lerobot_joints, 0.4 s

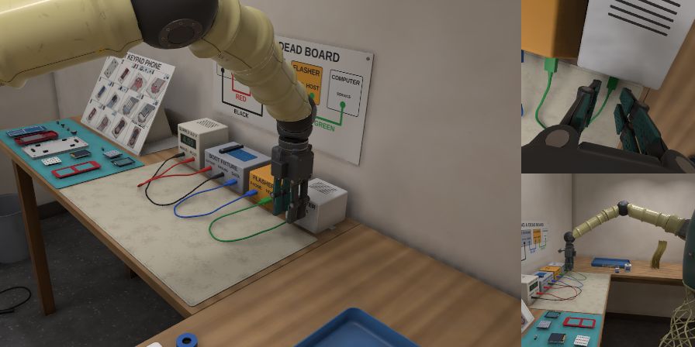R joints 115 39 30 74 125 57 25, 874 -466 862, 1 0 -100, -18 -98 0, 34. Torso joints 642. Camera 73 -952 1371, 74 53 -41, 59 -80 4
{"j1.pos": 114.7, "j2.pos": 39.3, "j3.pos": 30.4, "j4.pos": 74.2, "j5.pos": 125.1, "j6.pos": 56.9, "j7.pos": 24.7, "grip.pos": 31, "t1.pos": 642.5}

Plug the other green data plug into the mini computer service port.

{"j1.pos": 127.6, "j2.pos": 40.0, "j3.pos": 23.5, "j4.pos": 92.6, "j5.pos": 107.4, "j6.pos": 48.3, "j7.pos": 44.9, "grip.pos": 66, "t1.pos": 643.0}
